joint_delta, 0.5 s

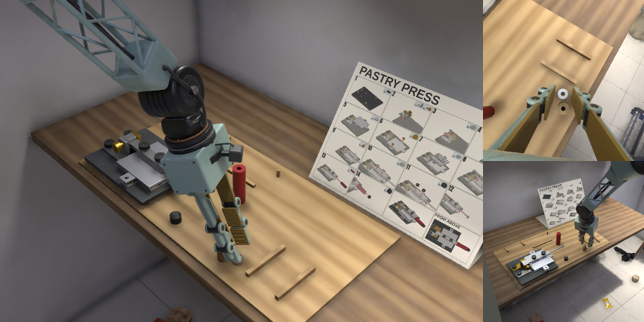R joints 13 54 90 -34 28 83, 919 -305 60, 14 -31 -94, -92 -40 0, 39. Torso joints 153. Base. Camera 382 -864 844, 56 57 -60, 71 -70 0

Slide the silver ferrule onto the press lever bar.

R502513496481488513500
